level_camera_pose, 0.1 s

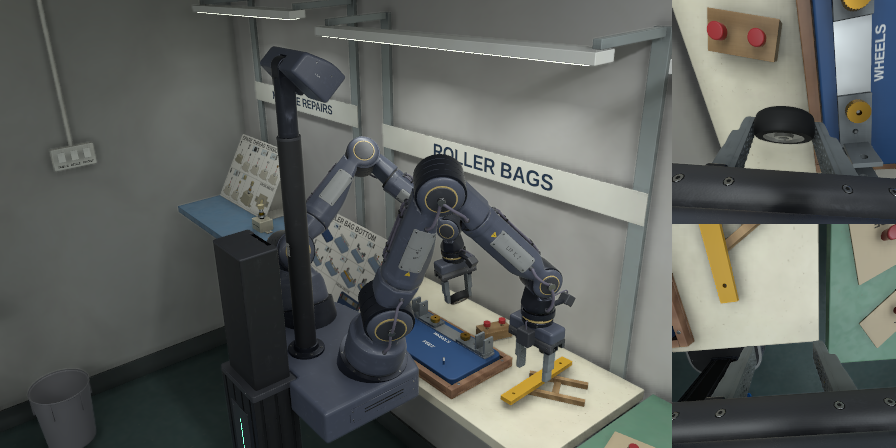R 383 848 1166, 0 100 0, 57 0 -82, 58. L 302 921 1633, 11 99 2, -93 11 -35, 58. Base. Camera 1030, -2 38 92, 100 6 0
R596712542500600500557500418058 L576730658511599502407511465058 B500500500

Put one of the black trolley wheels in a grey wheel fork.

L578727643520596479410509457047
